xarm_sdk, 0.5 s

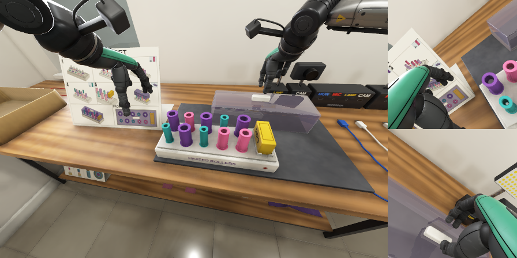R 688 -132 146, 0 1 -100, 100 -7 0, 30, tips 15 25 125, 24 70 126, 6 69 125, -10 40 66, -21 39 60. L 504 233 187, 0 0 -100, -100 2 0, 96, tips 15 8 124, 24 -103 125, 6 -103 125, -10 -40 66, -21 -39 60. Base. Camera 230 18 358, 71 17 -69, 18 -98 -6
right.set_servo_cartesian([688.1, -132.2, 145.7, 179.7, -0.3, 86.0])
right.set_gripper_position(263)
right.move_thumb(15.2, 24.6, 124.9)
right.move_index(24.3, 69.7, 125.9)
right.move_middle(5.8, 68.8, 125.4)
right.move_ring(-9.6, 40.3, 66.0)
right.move_little(-21.4, 38.9, 59.6)
left.set_servo_cartesian([503.7, 233.2, 187.3, -179.8, -0.2, -91.2])
left.set_gripper_position(849)
left.move_thumb(15.5, 8.3, 123.9)
left.move_index(23.7, -102.5, 125.0)
left.move_middle(5.8, -102.6, 125.1)
left.move_ring(-10.2, -40.2, 66.3)
left.move_little(-21.1, -39.4, 59.6)
base.move(0.0, 0.0, 0.0)

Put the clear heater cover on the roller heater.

right.set_servo_cartesian([687.9, -132.5, 145.8, 179.7, -0.3, 86.0])
right.move_thumb(15.3, 24.6, 124.9)
right.move_index(24.3, 70.4, 125.9)
right.move_ring(-9.7, 40.6, 65.5)
right.move_little(-21.3, 39.0, 59.8)
left.set_servo_cartesian([503.4, 293.4, 187.1, -179.4, 0.3, -90.7])
left.set_gripper_position(848)
left.move_thumb(15.4, 8.3, 123.9)
left.move_index(23.6, -102.5, 125.0)
left.move_middle(5.8, -102.8, 125.1)
left.move_ring(-10.2, -39.9, 65.5)
left.move_little(-20.8, -39.4, 59.7)
base.move(0.1, -0.1, 0.0)
